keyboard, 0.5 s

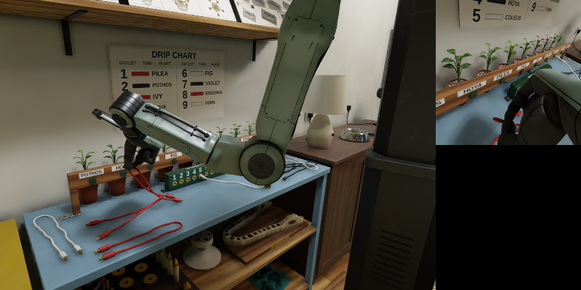R -260 314 807, -32 94 12, 37 1 93, 0, tips 23 46 129, 25 64 132, 8 54 75, -14 52 67. Base. Camera 1263, 0 28 96, 100 -1 0

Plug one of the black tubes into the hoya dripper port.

> d45 r78 w30 q8
